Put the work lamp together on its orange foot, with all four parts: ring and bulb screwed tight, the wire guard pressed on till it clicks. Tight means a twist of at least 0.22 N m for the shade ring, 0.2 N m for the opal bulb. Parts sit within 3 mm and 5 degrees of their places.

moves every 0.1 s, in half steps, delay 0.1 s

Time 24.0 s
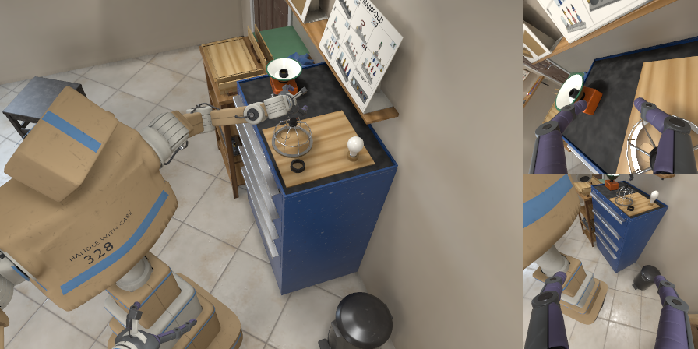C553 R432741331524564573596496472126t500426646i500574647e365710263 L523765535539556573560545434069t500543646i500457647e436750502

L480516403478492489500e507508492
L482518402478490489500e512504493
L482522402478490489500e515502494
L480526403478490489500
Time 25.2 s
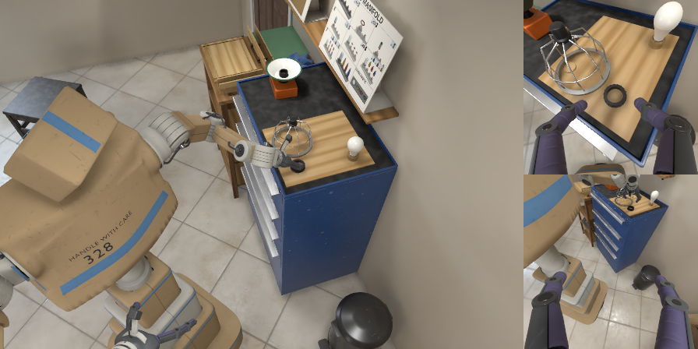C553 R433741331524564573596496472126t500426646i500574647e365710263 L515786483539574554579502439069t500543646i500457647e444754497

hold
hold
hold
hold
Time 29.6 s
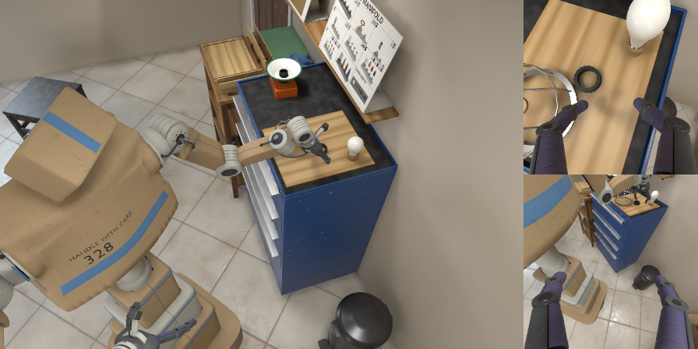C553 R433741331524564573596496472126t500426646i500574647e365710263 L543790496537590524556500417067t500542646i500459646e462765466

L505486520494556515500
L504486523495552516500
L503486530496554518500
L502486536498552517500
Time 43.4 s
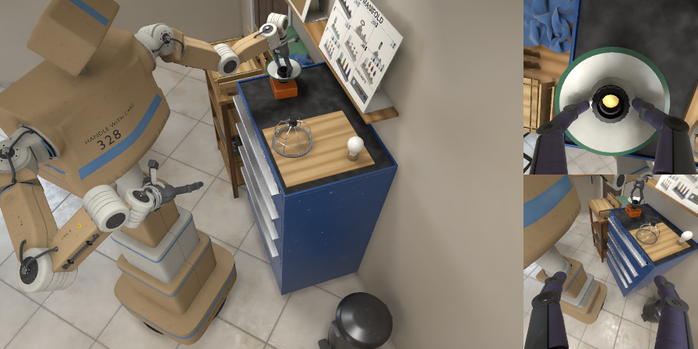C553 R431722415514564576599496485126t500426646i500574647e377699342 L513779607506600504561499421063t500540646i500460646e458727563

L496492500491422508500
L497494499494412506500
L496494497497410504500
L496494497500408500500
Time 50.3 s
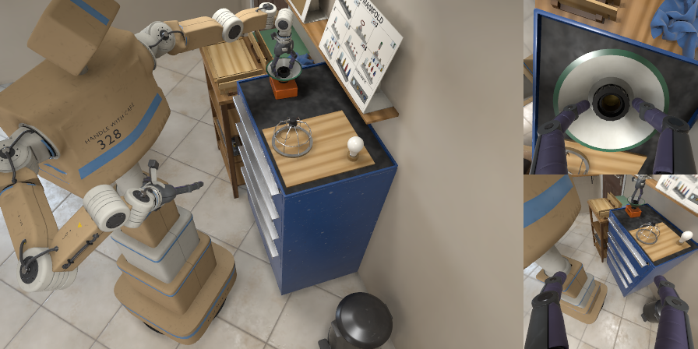C553 R431722415514564576599496485126t500426646i500574647e377699342 L513779607500600501581500558063t500540646i500461647e459705576

L494496497500416500500
L495496498500392500500
L496496497500386500500e499516494
L496496497500386500500
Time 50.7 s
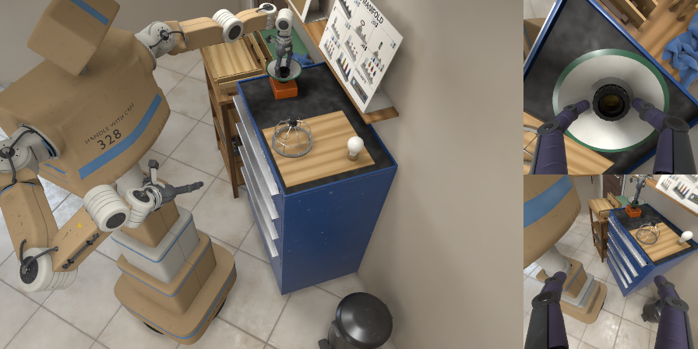C553 R431722415514564576599496485126t500426646i500574647e377699342 L513779607499600500532500595063t500540646i500461647e459707576

L495496498500388500500
L494496497502386499500
L495496498502384499500
L495496498500388500500e498532485
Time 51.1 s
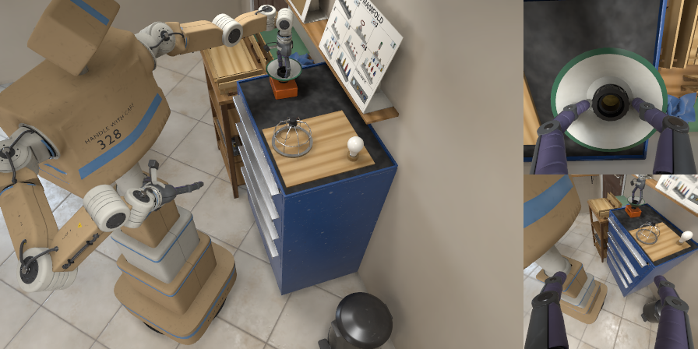C553 R431722415514564576599496485126t500426646i500574647e377699342 L513779607499600500441500581063t500540646i500461647e458712575

L496496497500386500500
L495496496500386500500
L495496496500388500500
L495496498500386500500
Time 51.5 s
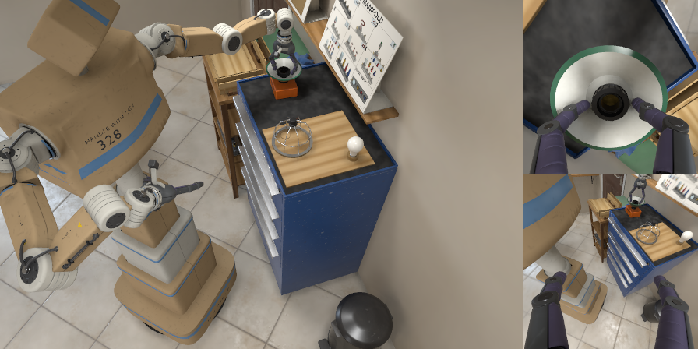C553 R431722415514564576599496485126t500426646i500574647e377699342 L513779607500600499400500509063t500540646i500461647e458719571

L495496498502384499500
L496496497502388499500
L496498497501386502500
L497496499501388502500
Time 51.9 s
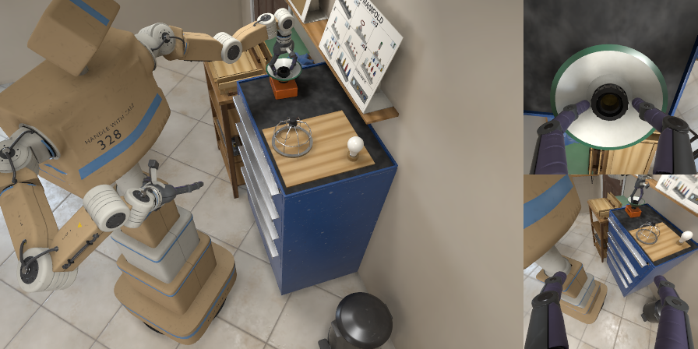C553 R431722415514564576599496485126t500426646i500574647e377699342 L513779607500600499422500438063t500540646i500461647e458723567

L496496500502386499500
L495496498502386499500
L496496497503386501500
L496496497501388502500
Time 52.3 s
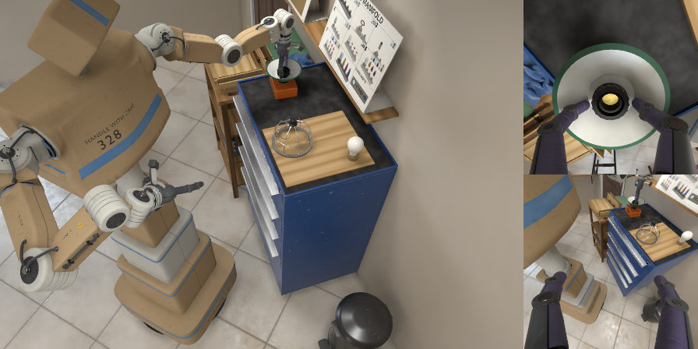C553 R431722415514564576599496485126t500426646i500574647e377699342 L512779607501600499496499400063t500540646i500461647e459724565

L496496497500388500500
L495496498502386499500
L496496500503388501500
L497496499500386500500
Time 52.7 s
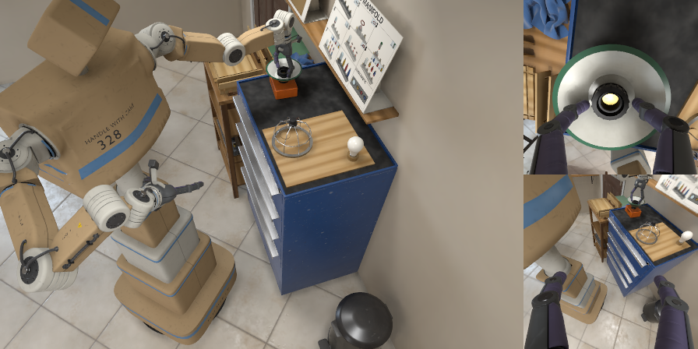C553 R431722415514564576599496485126t500426646i500574647e377699342 L512779607501600500572500431063t500540646i500461647e462720564

L496494497500384500500
L496494497501388502500e518468495
L495494498501386502500
L495496498500386500500
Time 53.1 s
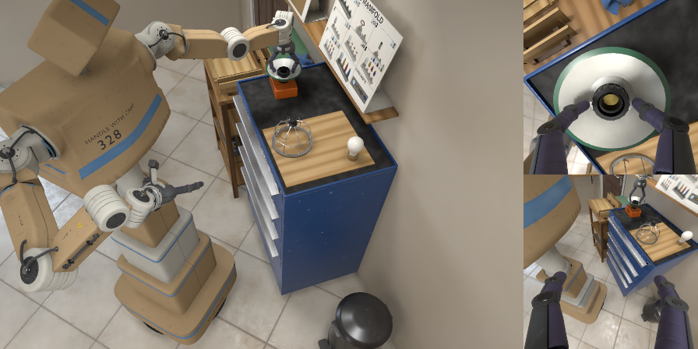C553 R431722415514564576599496485126t500426646i500574647e377699342 L513779607500600500600500510063t500540646i500461647e466713563

L495496498500390500500
L495496498502424499500
L496494497502468499500
L495496496
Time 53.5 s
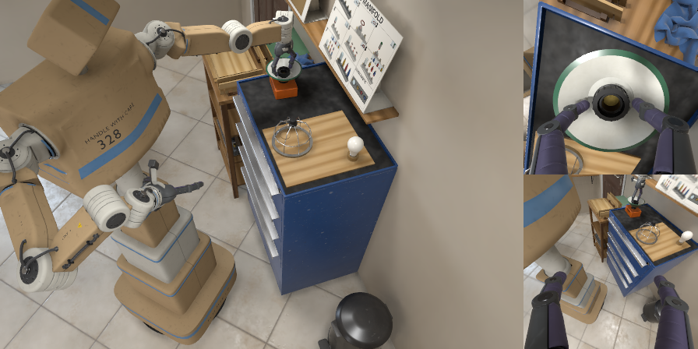C553 R431722415514564576599496485126t500426646i500574647e377699342 L513779607500600500573499569063t500540646i500461647e468708563

hold
hold
Lt500496500i500504500
Lt500495500i500510500
Lt500495500i500505500
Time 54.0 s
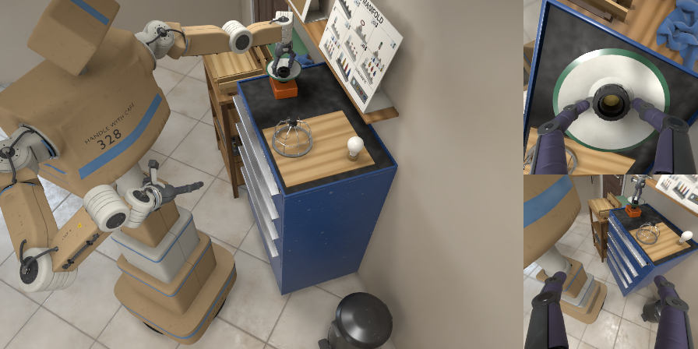C553 R431722415514564576599496485126t500426646i500574647e377699342 L513780607500600501572500569059t500538646i500462647e468709563

Lt500495500i500505500
Lt500495500i500504500
Lt500493499i500511498
Lt500484496i500525493
Lt500476493i500534488
L495494498500504500500t500479494i500530490
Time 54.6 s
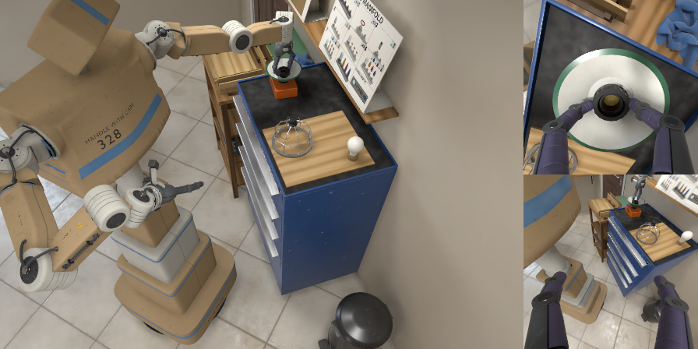C553 R431722415514564576599496485126t500426646i500574647e377699342 L513780607500600501573500569048t500533646i500469646e468709563

L496494497500538500500
L496494497500584500500t500481495i500526492
L495494498500608500500t500483496i500525493e488532500
L495496498500614500500t500484496i500523493
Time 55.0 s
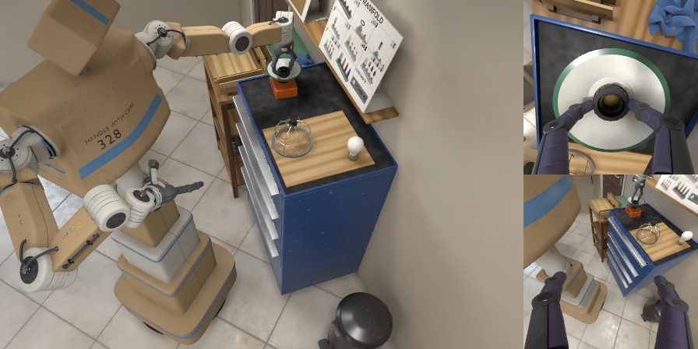C553 R431722415514564576599496485126t500426646i500574647e377699342 L513780607500600500597500525047t500533646i500469647e466712563

L496496497500616500500
L495494496500612500500t500485496i500522494
L494494497499614498500
L494496497499614498500
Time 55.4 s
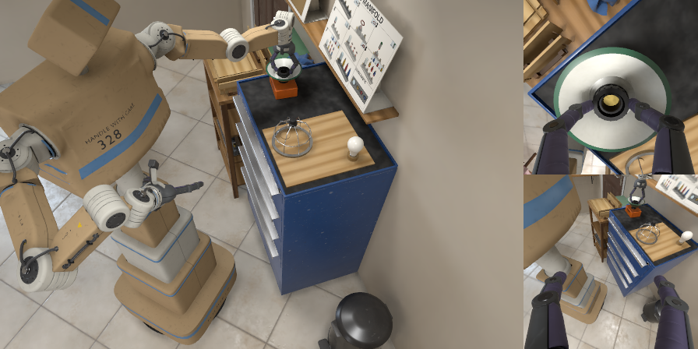C553 R431722415514564576599496485126t500426646i500574647e377699342 L513780607500600501587500451047t500533646i500469647e462720564

L494496497500612500500
L494496497500614500500
L494496497498614501500
L494496497497612499500
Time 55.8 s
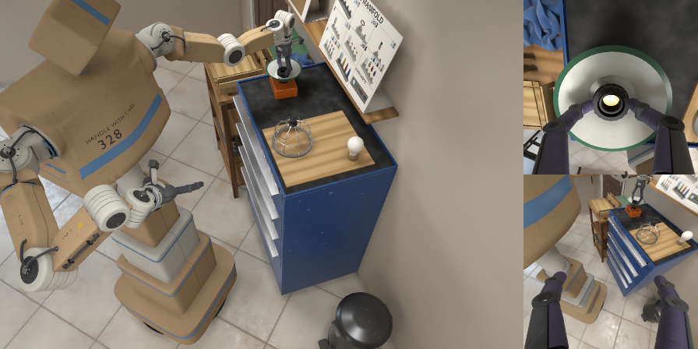C553 R431722415514564576599496485126t500426646i500574647e377699342 L513780607500600501520501402047t500533646i500469647e459723565

L494496497497612499500
L494496497499616498500
L494496497500614500500
L494496497498614501500
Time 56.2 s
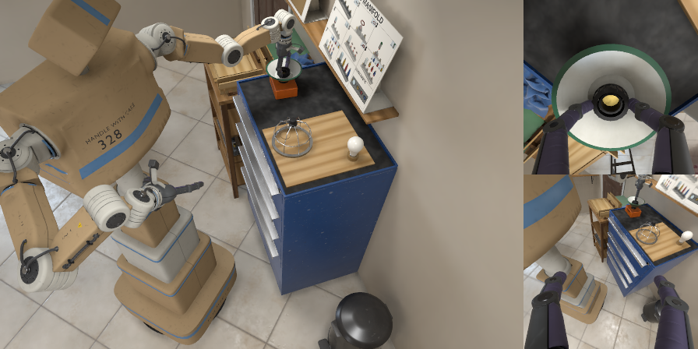C553 R431722415514564576599496485126t500426646i500574647e377699342 L513780607500600500440500420047t500532646i500468647e457725566

L495496498498614501500
L495494498497614499500e503472521
L495494498497616499500
L495496498498614501500
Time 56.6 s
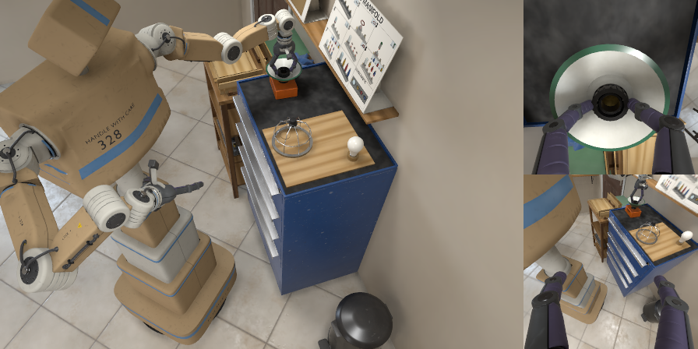C553 R431722415514564576599496485126t500426646i500574647e377699342 L513780607500600500400500493048t500532646i500468647e457721570

L495494498498616501500
L495494498498616501500
L495496498498614501500
L495494498498614501500
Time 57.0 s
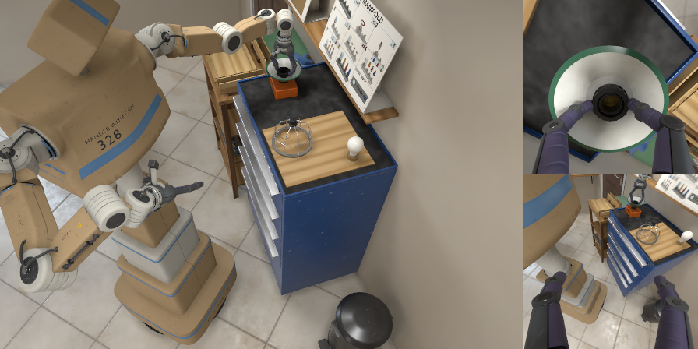C553 R431722415514564576599496485126t500426646i500574647e377699342 L513780607499600500437499578048t500532646i500468647e458713574

L494494497499616498500
L494494497499614498500
L495494498500614500500i500524493
L494494497500616500500
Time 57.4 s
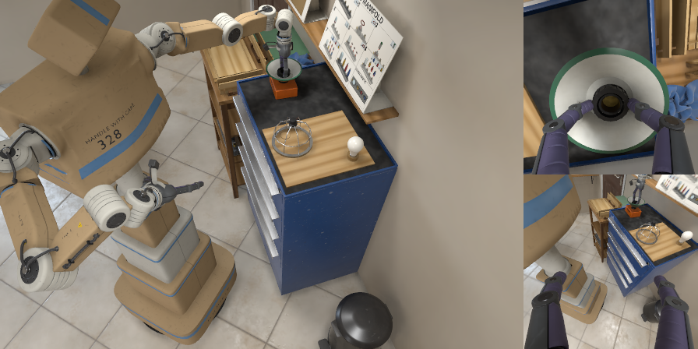C553 R431722415514564576599496485126t500426646i500574647e377699342 L513780607500600500506500600047t500532646i500468647e459707576

L494494497500616500500
L495496498500610500500t500487497i500520494
L495494498500578500500t500494499i500508498
Lt500501500i500499500
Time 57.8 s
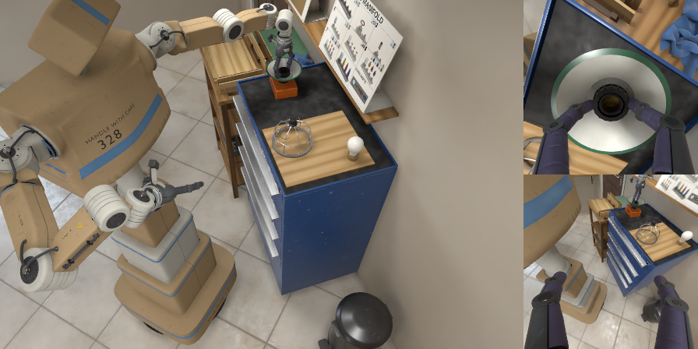C553 R431722415514564576599496485126t500426646i500574647e377699342 L513780607499600500580500560048t500533646i500469646e459705576

Lt500502500i500497500
L496496497500500500500t500504500i500495500
Lt500506500i500493500
L495496496t500504500
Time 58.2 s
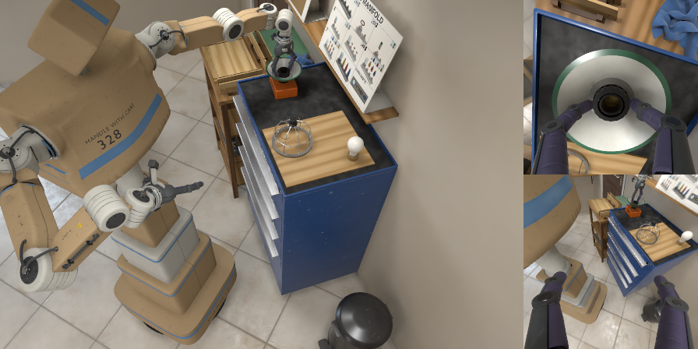C553 R431722415514564576599496485126t500426646i500574647e377699342 L513780607499600500581501558057t500538646i500464647e459705576

Li500497500
L495496498502496499500
L495496498502462499500
L496496497499418498500e498512497
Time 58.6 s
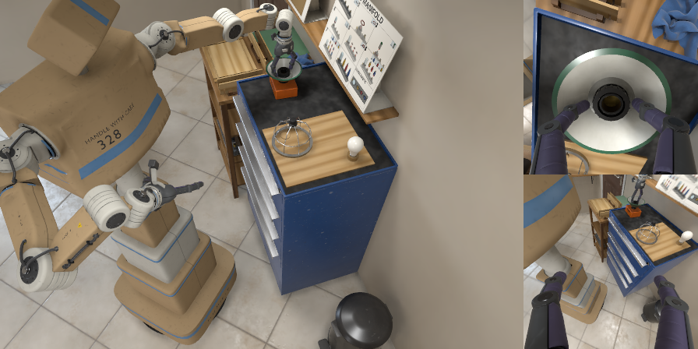C553 R431722415514564576599496485126t500426646i500574647e377699342 L513780607499600501579500562062t500540646i500461647e459705576

L496496497499392498500
L494496497500384500500
L494496497500384500500
L495496498500386500500
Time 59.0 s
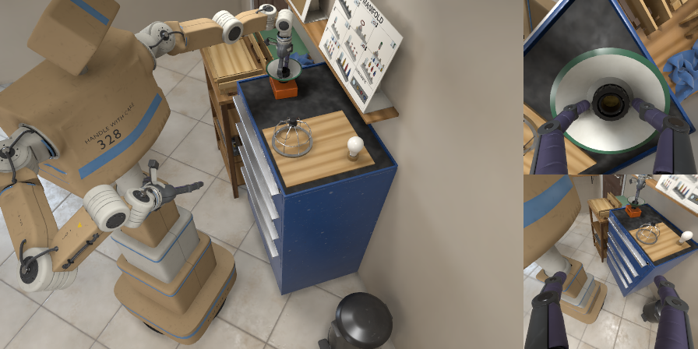C553 R431722415514564576599496485126t500426646i500574647e377699342 L513780607499600500512500599062t500540646i500461647e459708576

L496496497500384500500e499526489
L495496496500386500500
L494496497500384500500
L495494498500384500500
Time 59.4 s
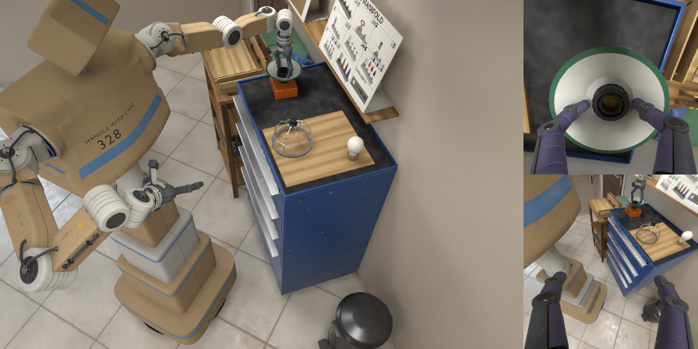C553 R431722415514564576599496485126t500426646i500574647e377699342 L513780607500600499432500573062t500540646i500461647e458714574

L495496498500388500500
L496496497502386499500
L496496497502386499500
L496496497500388500500
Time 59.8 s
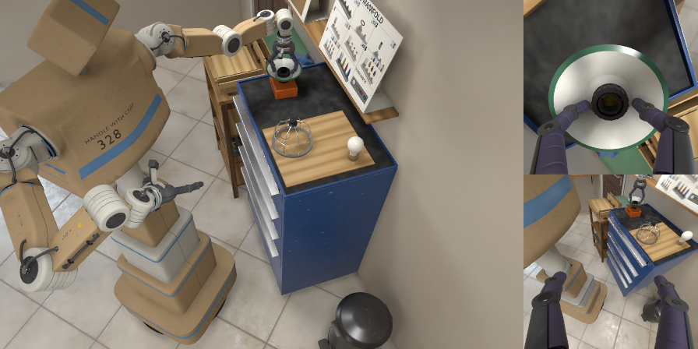C553 R431722415514564576599496485126t500426646i500574647e377699342 L513780607500600499400500497062t500540646i500461647e457721570

L495496498500386500500
L495496498501384502500
L496496497501388502500
L496496497502386499500
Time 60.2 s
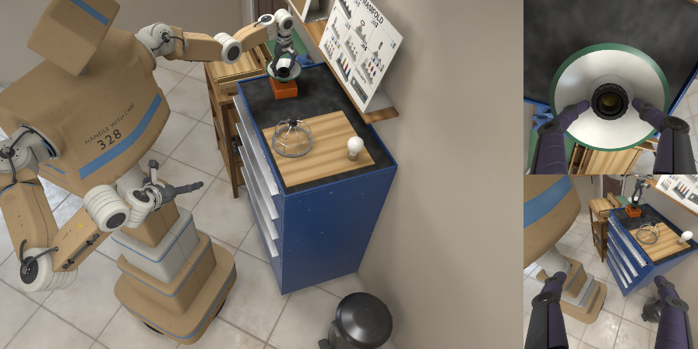C553 R431722415514564576599496485126t500426646i500574647e377699342 L512780607500600499437499422062t500540646i500461647e458723566

L495496498502388499500
L495498498501388502500
L497496499501386502500
L497496499503386501500
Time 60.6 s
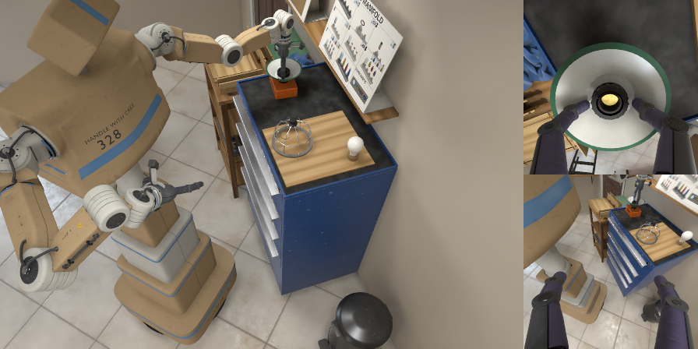C553 R431722415514564576599496485126t500426646i500574647e377699342 L513780607500600499527499404062t500540646i500461647e459723565

L496496497502386499500
L496496497502386499500
L496494500501386502500
L496494500501386502500e521468497
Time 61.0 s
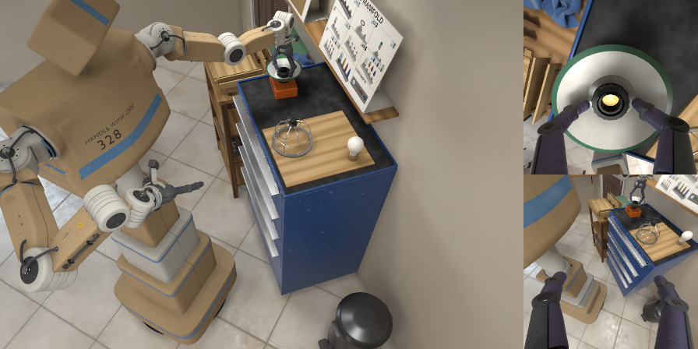C553 R431722415514564576599496485126t500426646i500574647e377699342 L513780607501600500585499448062t500540646i500461647e463718564

L496496497500386500500
L496496497500386500500
L495494498500386500500
L494496497501392502500
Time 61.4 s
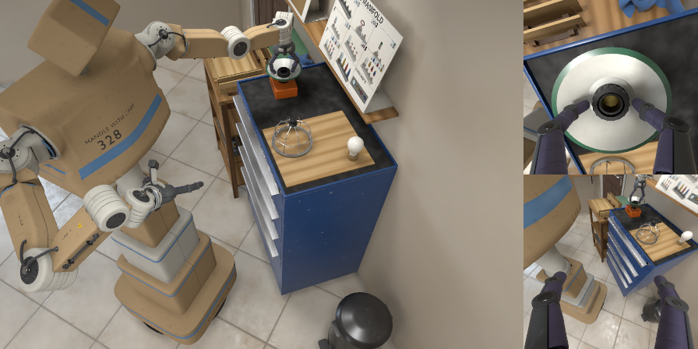C553 R431722415514564576599496485126t500426646i500574647e377699342 L513780607500600500595500531062t500540646i500461647e467711563

L494496497501426502500
L496494497502470499500
hold
hold
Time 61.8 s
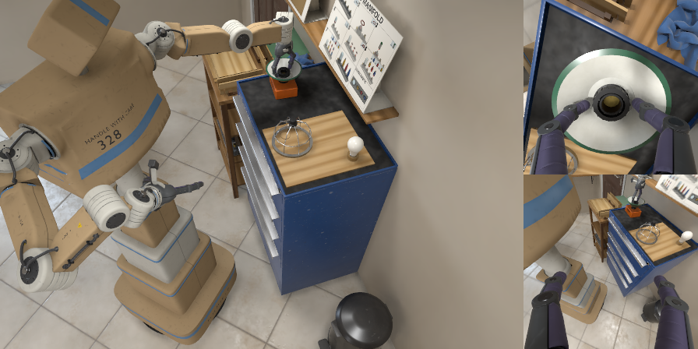C553 R431722415514564576599496485126t500426646i500574647e377699342 L513780607500600501572500569062t500540646i500461647e468708563

hold
Lt500495500i500505500
hold
Lt500495500i500505500
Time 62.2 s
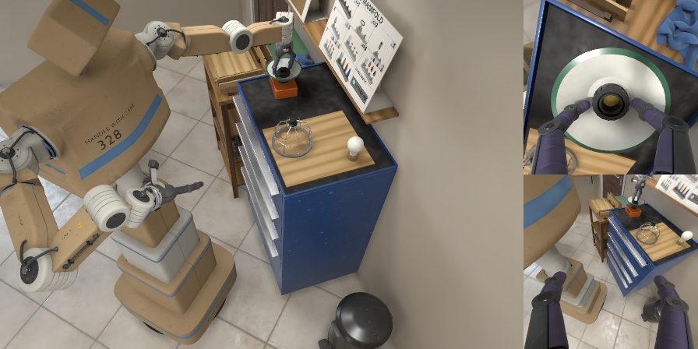C553 R431722415514564576599496485126t500426646i500574647e377699342 L513780607500600501573500569054t500536646i500465647e468708563

Lt500495500i500505500
Lt500495500i500505500
Li500506499
L495496498t500487497i500520495
Lt500478493i500532489
L495496498500508500500t500477492i500533488
L495496498500548500500t500477493i500532489e496512497
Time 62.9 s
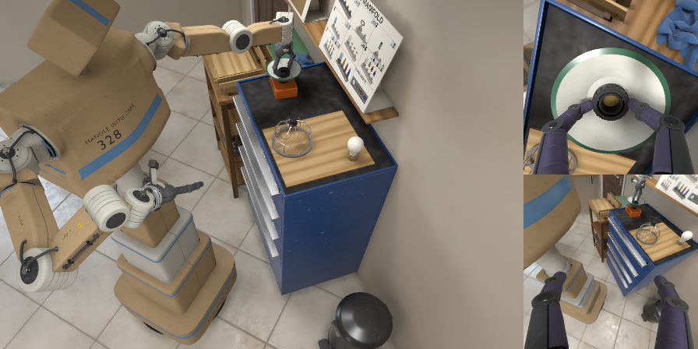C553 R431722415514564576599496485126t500426646i500574647e377699342 L513780607500600501573500568047t500532646i500468646e468709564

L495496498500590500500t500479494i500530490
L495496498500610500500t500481495i500529491e487532498
L495496498500616500500i500528492
L495496498500614500500t500482495i500527492
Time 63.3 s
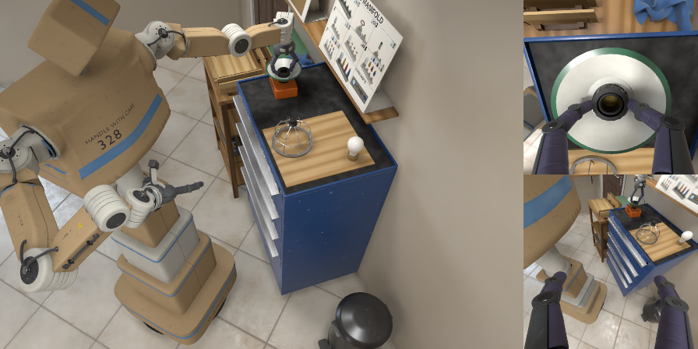C553 R431722415514564576599496485126t500426646i500574647e377699342 L513780607500600501600500498047t500532646i500468646e465715563

L495496498500614500500
L495496498499616498500i500526492
L495496498499612498500t500483496
L495496498500614500500i500526493
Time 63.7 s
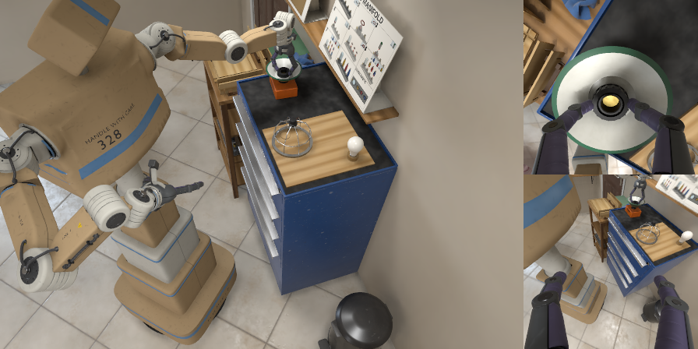C553 R431722415514564576599496485126t500426646i500574647e377699342 L513780607500600500573500431047t500532646i500468646e461721564

L495496498500616500500
L496496497500616500500
L496496497499616498500
L495496498497614499500
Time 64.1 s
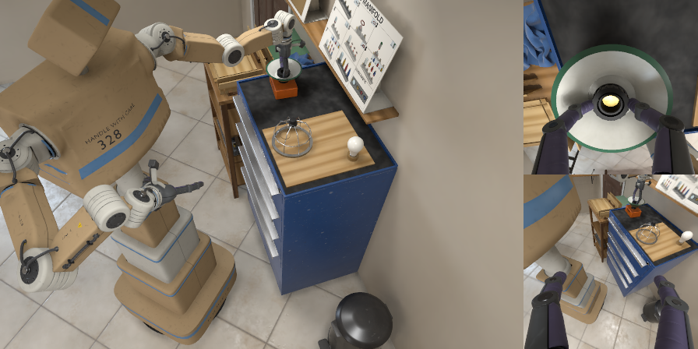C553 R431722415514564576599496485126t500426646i500574647e377699342 L513780607500600500485500401048t500532646i500468646e458724565

L495496498498614501500
L496496497500616500500
L495496498499616498500t500484496i500525493
L496496500497612499500e501474522
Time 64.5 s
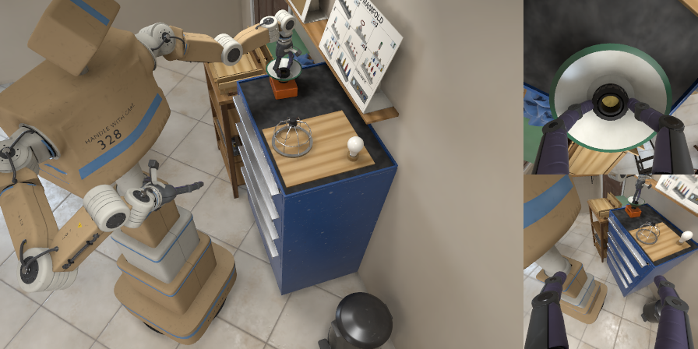C553 R431722415514564576599496485126t500426646i500574647e377699342 L513781607500600500421500439048t500532646i500468646e457723567

L497496499498612501500
L496496497500614500500
L496496497499612498500
L496496497497614499500
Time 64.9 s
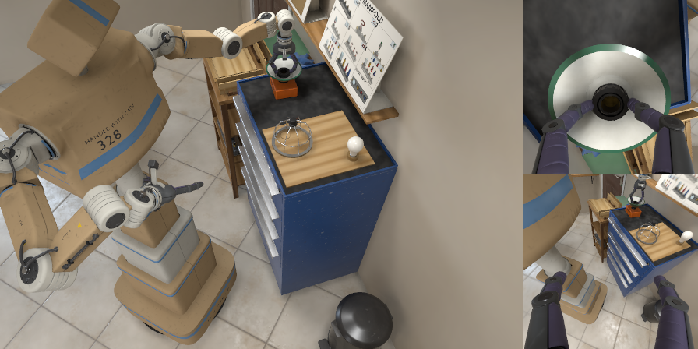C553 R431722415514564576599496485126t500426646i500574647e377699342 L513781607500600500402499519048t500532646i500468646e457717572

L496496497498614501500
L495496498500614500500
L495496498500612500500
L495496498500614500500
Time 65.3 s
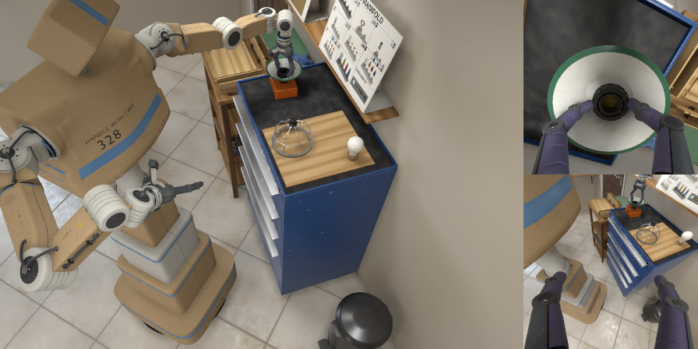C553 R431722415514564576599496485126t500426646i500574647e377699342 L513781607499600500450500587048t500532646i500468646e459710575

L495496498500614500500
L495496498500616500500
L495496498500612500500
L496496497500614500500
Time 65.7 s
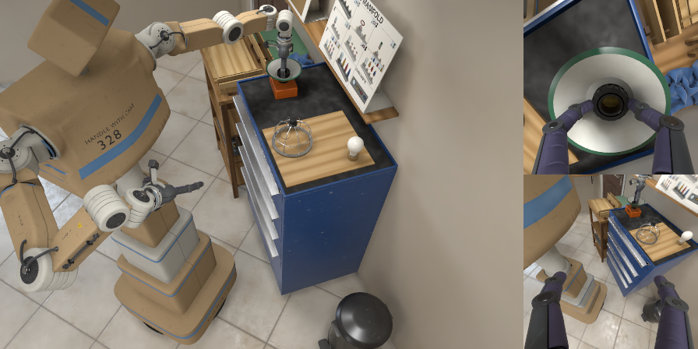C553 R431722415514564576599496485126t500426646i500574647e377699342 L513781607500600500542500591048t500532646i500468646e459706576

L496496497500608500500t500488497i500518495
L495496498500568500500t500496499i500506499
L495496498500524500500t500501500i500499500
Lt500503500i500497500
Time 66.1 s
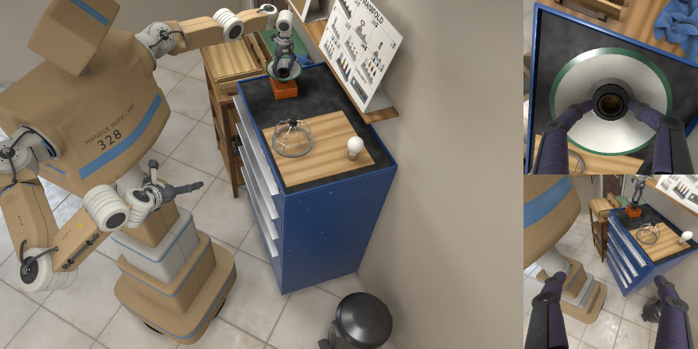C553 R431722415514564576599496485126t500426646i500574647e377699342 L513781607500600500581500558050t500533646i500467647e460705576

Lt500505500i500495500
Lt500505500i500495500
Lt500503500i500497500
hold
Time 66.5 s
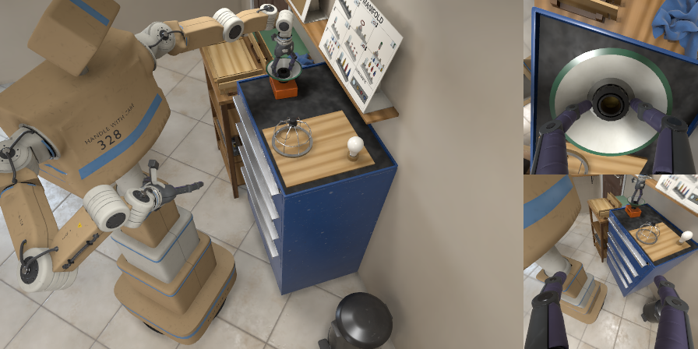C553 R431722415514564576599496485126t500426646i500574647e377699342 L513781607499600500581500558059t500538646i500463647e460705576

L496496497500494500500
L496496497500454500500
L495496496502410499500e498512497
L494494497502390499500
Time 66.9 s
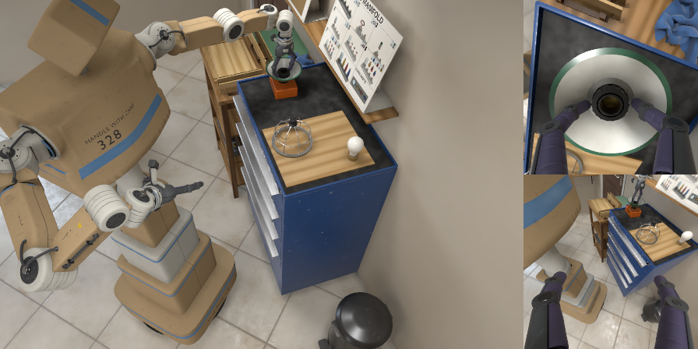C553 R431722415514564576599496485126t500426646i500574647e377699342 L513781607499600501557500582060t500539646i500462646e459706576

L495496498500386500500
L495496498499384498500
L494496497500386500500e497518495
L495496498500388500500
